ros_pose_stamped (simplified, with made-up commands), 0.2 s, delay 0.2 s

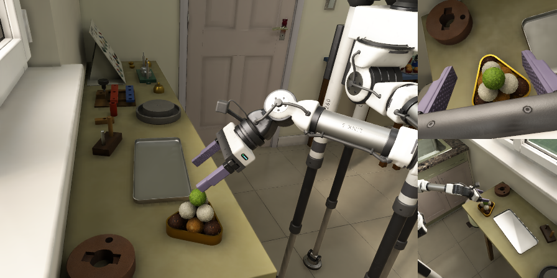R 706 -122 960, 62 -39 -68, -53 -85 0, 86. Camera 1079 306 1352, -59 -65 -48, -76 65 6
pose: {position: {x: 0.7064, y: -0.1222, z: 0.9600}, orientation: {x: 0.881, y: -0.256, z: 0.382, w: 0.109}}
gripper: {position: 0.0861}

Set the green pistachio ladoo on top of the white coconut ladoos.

pose: {position: {x: 0.7062, y: -0.1221, z: 0.9827}, orientation: {x: 0.881, y: -0.256, z: 0.382, w: 0.109}}
